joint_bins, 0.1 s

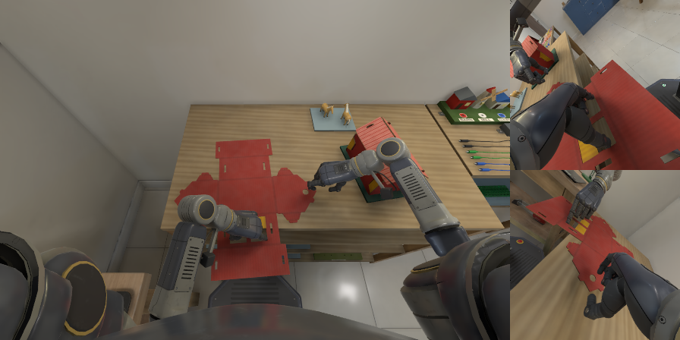R joints 73 45 -84 83 90 -84 -85, 406 -224 890, 0 14 -99, 0 99 14, 28, tips 16 17 107, 16 76 107, 6 43 74, -10 40 66, -21 39 60. L joints 22 -17 -36 114 26 -91 -76, 256 18 861, 0 1 -100, 0 100 1, 61, tips 15 5 125, 15 -99 126, 6 -44 74, -10 -40 66, -21 -39 60. Torso joints 662. Base. Head 0 58. Camera 101 -1 1509, 53 0 -85, 0 -100 0

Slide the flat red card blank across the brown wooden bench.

128 128 128 128 128 128 128 74 128 128 128 128 128 128 128 128 128 128 128 128 128 128 128 128 128 128 128 128 128 128 151 128 128 128 128 128 128 128 128 128 128 128 128 128 128 128 128 128 128 128 128 128
